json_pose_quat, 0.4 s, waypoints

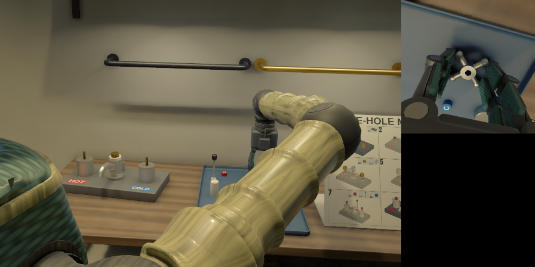R 993 -194 27, 0 0 -100, 22 -98 0, 50. Base. Camera -203 -393 536, 90 31 -30, 33 -94 2
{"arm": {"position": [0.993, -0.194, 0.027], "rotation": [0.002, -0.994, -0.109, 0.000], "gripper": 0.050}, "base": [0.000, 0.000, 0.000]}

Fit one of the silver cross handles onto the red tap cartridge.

{"arm": {"position": [0.972, -0.189, 0.059], "rotation": [0.001, -0.994, -0.109, 0.000], "gripper": 0.040}}
